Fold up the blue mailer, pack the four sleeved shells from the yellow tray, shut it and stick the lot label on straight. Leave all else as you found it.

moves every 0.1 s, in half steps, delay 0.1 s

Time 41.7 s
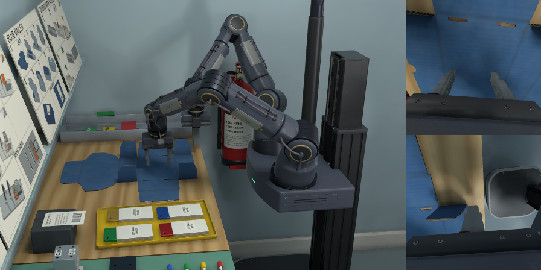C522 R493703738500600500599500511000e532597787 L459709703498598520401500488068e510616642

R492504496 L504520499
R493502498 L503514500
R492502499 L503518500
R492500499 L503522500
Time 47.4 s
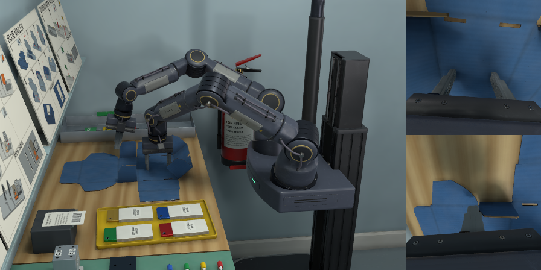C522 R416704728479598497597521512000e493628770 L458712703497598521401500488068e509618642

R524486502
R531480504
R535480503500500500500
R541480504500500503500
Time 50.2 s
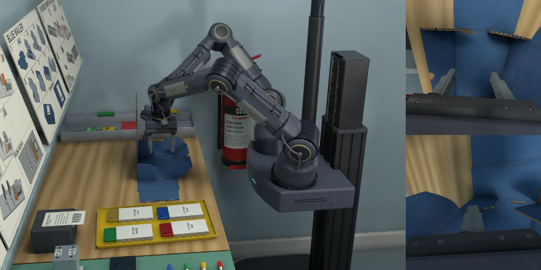C522 R443696731456589494589545511000e517604783 L464692696499600506401500488068e518605643

L567492433e546464449
L557516443499500498500
L544528458
L522540480
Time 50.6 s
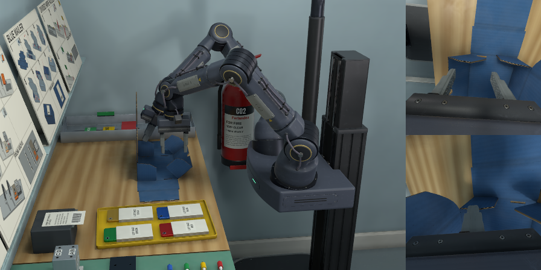C522 R443696731456589494589545511000e517604783 L476689683499600500401499487068e528597634

L505544491
L488530497
L469506496
L458492495
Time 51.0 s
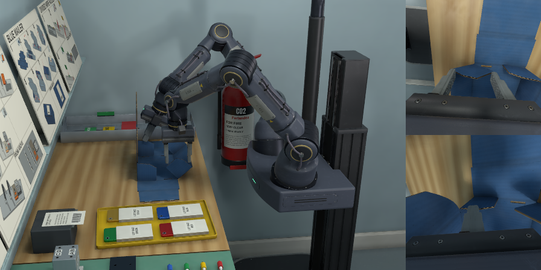C522 R443696731456589494589545511000e517604783 L477696680500600500401500487069e526599633

L455494494
L455500494
L454506493
L457512493
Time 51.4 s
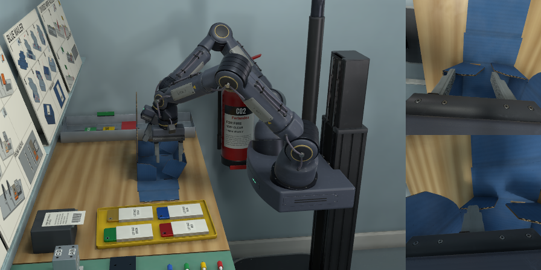C522 R443696731456589494589545511000e517604783 L469695680501600500401501488069e522602634

L459518493
L474520495
L488522497
hold
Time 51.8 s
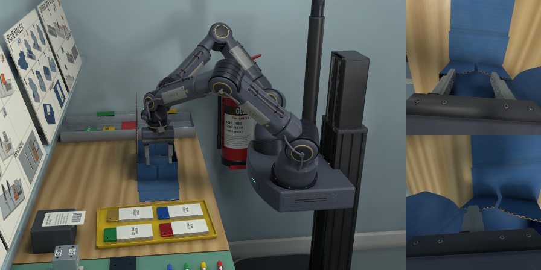C522 R443696731456589494589545511000e517604783 L461696678501600500401501488068e518606635

hold
R500510497500500497540
R502502493500500497540
R502486493500500497540
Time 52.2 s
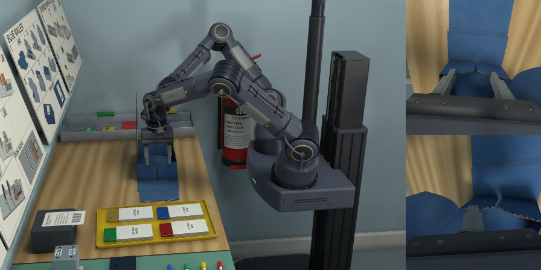C522 R443696731456590495589544511000e517604782 L461696678501600500401501488067e518607635

R503474498500500497540
R510474520502500486540
R523486543504500472540
R529494554505500464528 L502518499
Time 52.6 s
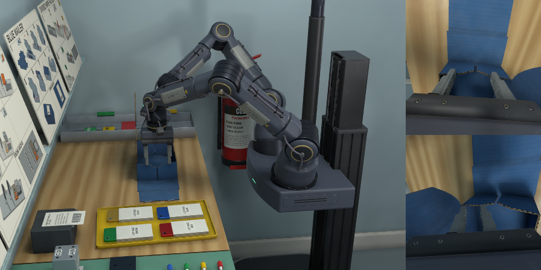C522 R444692732460591495591540511033e518604783 L461696678500600500401500488068e518606635

R530498555505500461500
R528502562503498462500
R521508570503498465500
R505522582504496472500
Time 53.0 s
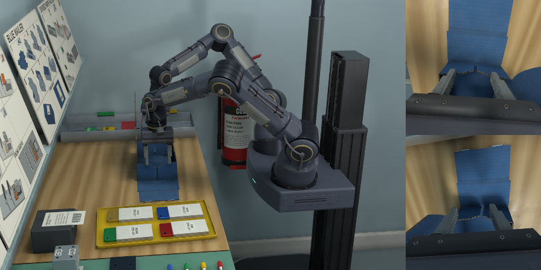C522 R450692745488599498598512513061e518607788 L461696678500600500401500488068e518606635

R487536588505494481500
R474550591503492490500e481548530
R469552585500492497500e482550532
R469550577500494500500
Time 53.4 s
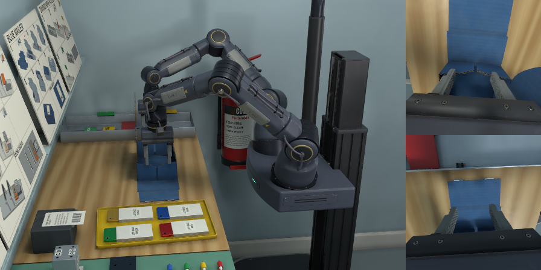C522 R448698761500600500599500517061e515613792 L461696678500600500401500488068e518606635

R472544562501494502500
R482538539
R492534519
R497534510
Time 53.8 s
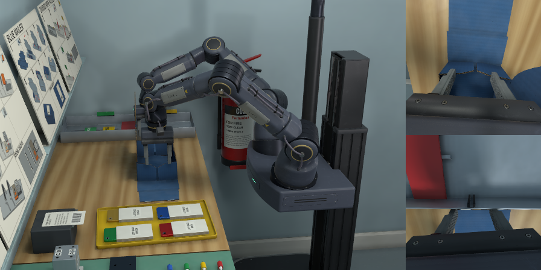C522 R443708773501600499598500521061e512621797 L461696678500600500401500488068e518606635

R499538508
R501540507
R501540507500498503500
hold
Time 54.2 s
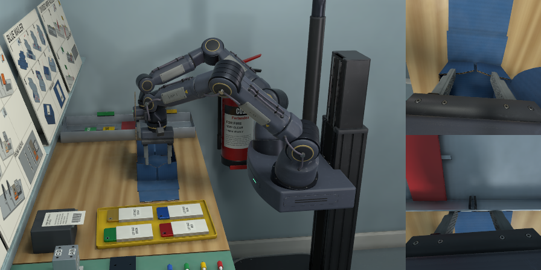C522 R442709773501600500598499520062e511623796 L461696678500600501401500488068e518607635

hold
R502540499
R503538490498498507500
R503534488497498515500
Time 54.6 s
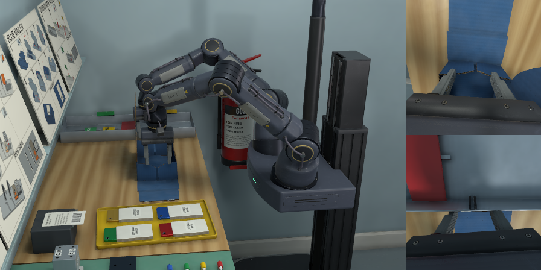C522 R442709773502600501598498521061e510623795 L461696678500600501401500488068e518607635

R503530488496500524500
R505532486494508522500
R508532484491518515500
R508528481485520507500
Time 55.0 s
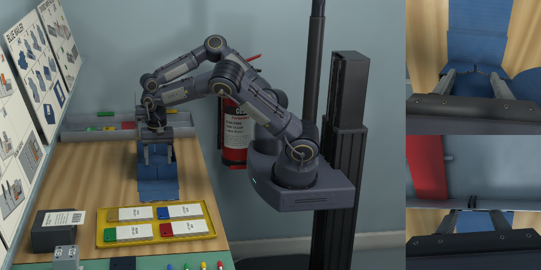C522 R442708773493600501598507517059e514619796 L461696678500600500401500488068e518607635

R508520481478516504500
R499490493478514504500
R502474496478512502500
R501472492480510500500
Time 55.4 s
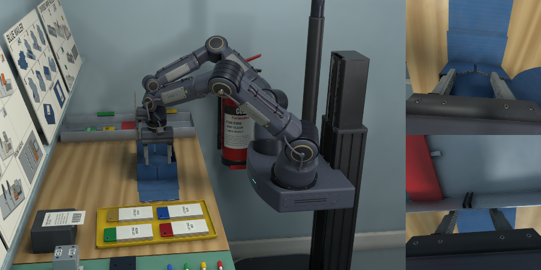C522 R443709771493599488599508507061e516621800 L461696678500600500401500488068e518606635

R501470489480510498500e515506519
R503466485480508498500
R505470484479510496500
R507474477477514493500
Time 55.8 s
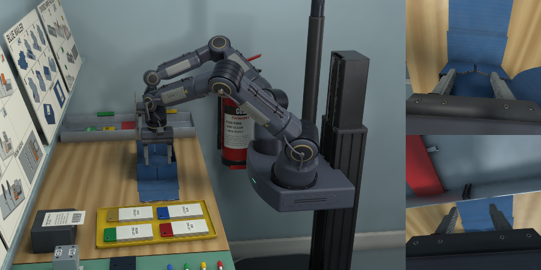C522 R444703768493596475600507499061e519621803 L461696678500600500401500488068e518606635

R508482468474520490500
R511502466477528487500
R511524466485534487500
R513542475493534485500
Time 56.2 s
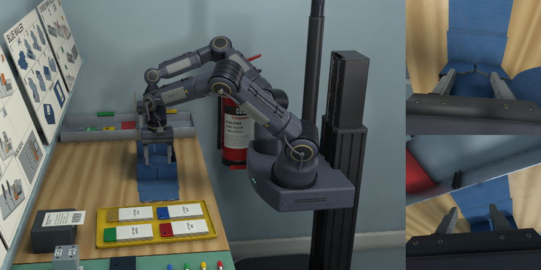C522 R446703762495592461598497480061e520623805 L461696678500600500401500488068e518606635

R511544481499536486500
R511514489506536485500
R513476487512534486500
R512452480516532488500
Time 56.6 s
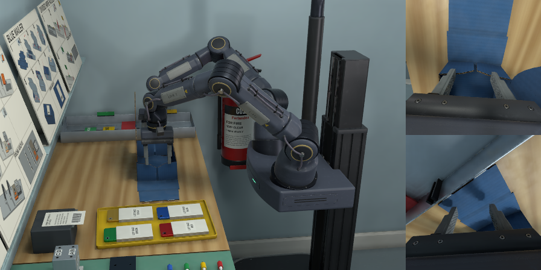C522 R447707760495593464590489459061e518622803 L461696678500600500401500488068e518606635

R514448469517532489500
R517452459518532491500
R517458454518532491500
R520468447517534492500
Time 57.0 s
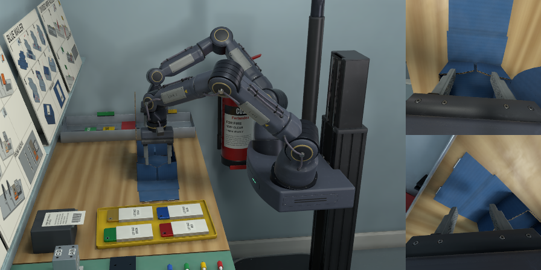C522 R451697752496597478576489436061e520608792 L461696678500600500401500488068e518606635

R520476441515536491500
R520488444514536492500e488482459
R518492445514536492500e485488461
R520496451512536493500
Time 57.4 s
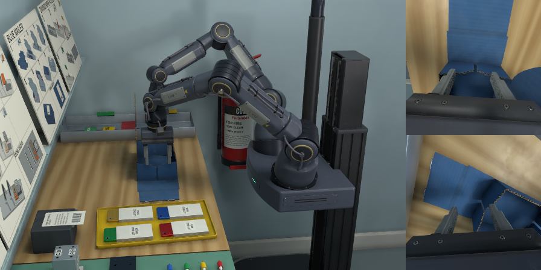C522 R454693742497599488559492419061e519604784 L461696678500600500401500488068e518606635

R517498454509536495500
R514504459508538497500
R512510463508538497500
R506516475506534498500
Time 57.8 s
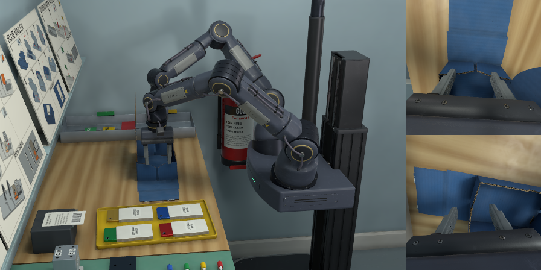C522 R457694733498600496535497406061e516601777 L461696678500600500401500488068e518606635

R499518488505530496500
R494518495503528498500
R492520496503524500500
R490528500499512516500
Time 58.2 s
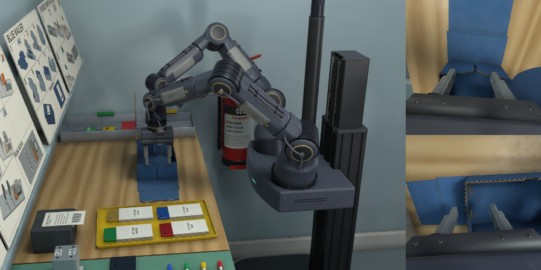C522 R457697730500600500514500401061e513602772 L461696678500600500401500488068e518606635

R485536504498500530500
R481536505495496539500
R476530501495498542500
R472522499495498542500
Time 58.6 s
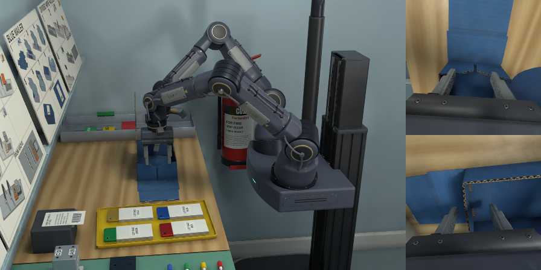C522 R452705731476597497512500401061e515600771 L461696678500600500401500488068e518606635

R470514498496498541500e509486475
R473506498495500536500e505484468
R476502498496500531500e504482454
R480498498497500525500e504482444
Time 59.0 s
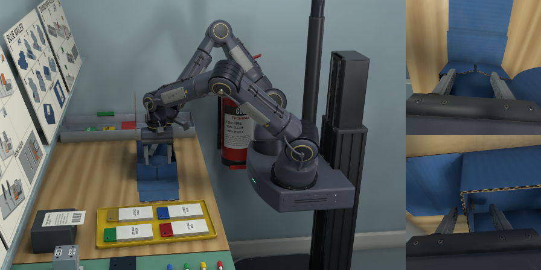C522 R446707731451587494512500401061e516597764 L461696678500600500401500488068e518606635

R490500497498500514500e504490459
hold
hold
hold
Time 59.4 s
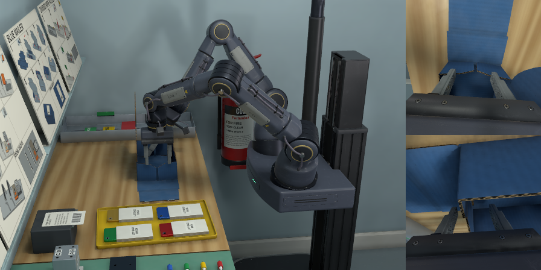C522 R445707730446584493513500401061e517596759 L461696678500600500401500488068e518606635

R506464501
R508430501
R512414506502494499500
R515428513502486493500
